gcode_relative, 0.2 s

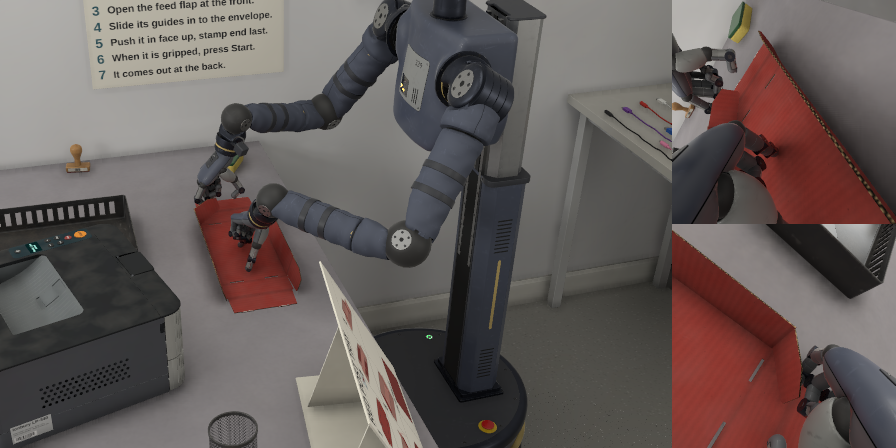R 510 -198 33, -31 1 -95, 95 -2 -31, 29, tips 16 17 107, 16 78 108, 6 44 74, -10 40 66, -22 39 60. L 501 10 12, 28 0 -96, 3 100 1, 60, tips 10 3 125, 11 -101 125, 6 -45 63, -10 -44 56, -22 -42 51. Base. Camera 894 1785 1176, -28 -81 -51, -95 31 3

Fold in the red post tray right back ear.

T1 G91 G1 X-6.3 Y25.6 Z1.1 A0.0 B0.0 C0.0 S28.8
T2 G91 G1 X0.0 Y0.0 Z0.0 A0.0 B0.0 C0.0 S46.0
